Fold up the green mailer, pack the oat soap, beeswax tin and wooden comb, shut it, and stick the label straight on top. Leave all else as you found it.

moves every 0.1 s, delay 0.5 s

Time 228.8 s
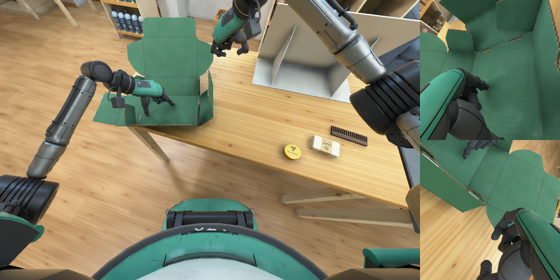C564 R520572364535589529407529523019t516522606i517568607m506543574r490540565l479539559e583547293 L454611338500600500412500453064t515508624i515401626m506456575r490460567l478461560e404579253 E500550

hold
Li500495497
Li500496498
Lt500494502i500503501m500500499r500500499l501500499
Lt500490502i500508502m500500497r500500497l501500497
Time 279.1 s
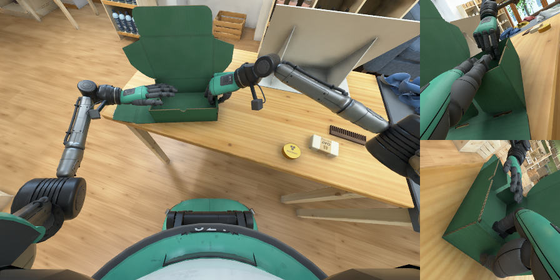C563 R508604344488596527401488500005t515536624i523555625m506557625r490544555l478542551e599561279 L453613338556583497419553474030t557397575i527357597m504347602r482356598l460377585e414586256 E500550

R502516501 L501512500
R501511501 L501511500496500501500
R501506501 L501509499
L501509499496500500500l500505506
R501506502 Lt500501500l500505505
hold
Lt499500500l501504503
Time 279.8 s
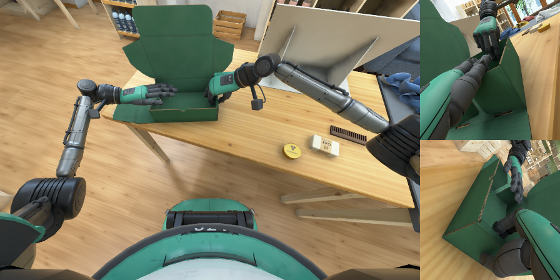C564 R508603343489596526401488500005t515536624i523555625m506557625r490544555l478542551e599561279 L453613338555583498419553474030t557397575i527357597m504347602r482356598l460378586e414586255 E500550

Ll500504504
Lt500500501l500503503
Lt501500500l500502502
Lt499500500
Lt499500500l500501502
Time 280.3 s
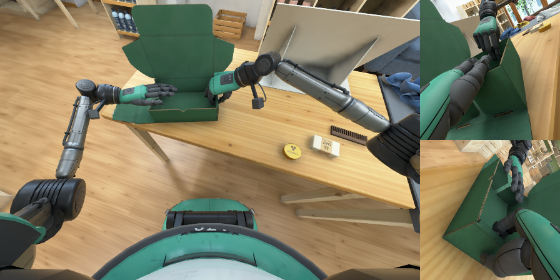C564 R508603343489596525401489500005t515536624i523556625m506557625r490544555l478542551e599561279 L453613338555583498419553474030t555397575i527357597m504347602r482356598l460380588e414586255 E500550

R500501501500500500500 Ll500501501
hold
Lt501500501l499503503
hold
R500500501500500500500
Lt500501501
hold
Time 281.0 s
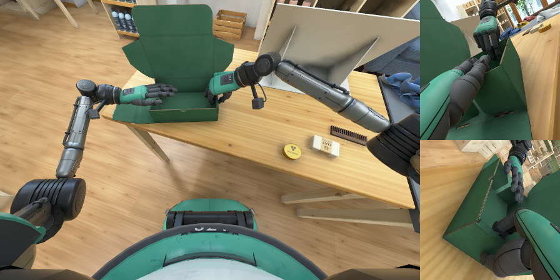C564 R508603343489596525401489500005t515537624i523556625m506557625r490543556l478542551e599561278 L453613337555583497419553474029t554396574i527357597m504347602r482356598l461378586e414586254 E500550

Lt499500501l499503503
R500502501t501507497i499496498m500496498
R500504501499500500500t500502500i500499500m500499500 L501508500499500501500t499500501
R501506501498500499500t500499500i500501500m500501500 L501508500500500501500t499500501l498503503
Rt500499500i500502500m500502500 L501507501501500501500
